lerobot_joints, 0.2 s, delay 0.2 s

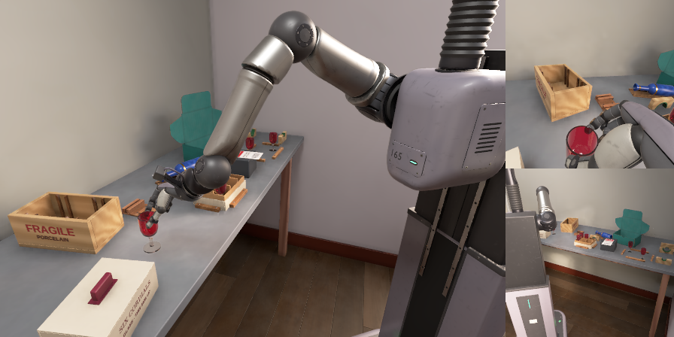R joints 123 -5 8 92 76 41 13, 629 -163 123, 63 11 -76, 17 -99 0, 22, tips 13 15 104, 12 62 105, 5 37 56, -8 34 50. Torso joints 765. Base. Camera 560 419 468, -26 -88 -39, -96 28 0
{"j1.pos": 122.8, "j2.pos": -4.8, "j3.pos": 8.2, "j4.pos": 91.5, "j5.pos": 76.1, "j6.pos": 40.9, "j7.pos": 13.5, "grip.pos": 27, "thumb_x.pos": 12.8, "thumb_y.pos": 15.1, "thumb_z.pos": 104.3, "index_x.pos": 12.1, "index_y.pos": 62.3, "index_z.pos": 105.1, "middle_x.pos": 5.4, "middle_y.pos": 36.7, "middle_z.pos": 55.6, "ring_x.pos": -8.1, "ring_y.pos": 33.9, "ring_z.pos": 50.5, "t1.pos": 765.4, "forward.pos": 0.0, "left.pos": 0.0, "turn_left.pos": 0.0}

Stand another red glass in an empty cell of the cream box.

{"j1.pos": 139.5, "j2.pos": 3.0, "j3.pos": 3.8, "j4.pos": 110.7, "j5.pos": 63.0, "j6.pos": 37.2, "j7.pos": 18.6, "grip.pos": 9, "thumb_x.pos": 12.8, "thumb_y.pos": 25.3, "thumb_z.pos": 102.7, "index_x.pos": 13.4, "index_y.pos": 51.9, "index_z.pos": 103.3, "middle_x.pos": 5.4, "middle_y.pos": 36.7, "middle_z.pos": 54.1, "ring_x.pos": -8.1, "ring_y.pos": 33.9, "ring_z.pos": 48.5, "t1.pos": 765.4, "forward.pos": 0.0, "left.pos": 0.0, "turn_left.pos": 0.0}
